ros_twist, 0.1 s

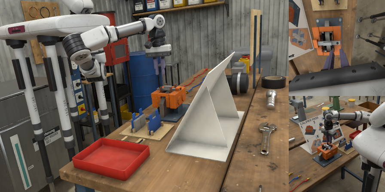R 623 13 195, 0 -1 -100, -98 -19 0, 18. Base. Camera 1107 -962 400, -49 82 -28, 87 48 -11

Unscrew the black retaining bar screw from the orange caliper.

twist: {linear: {x: 0.002, y: 0.007, z: -0.028}, angular: {x: 0.01, y: -0.01, z: -0.11}}
gripper: {position: 0.018}
cmd_vel: {linear: {x: 0.000, y: 0.000}, angular: {z: 0.00}}
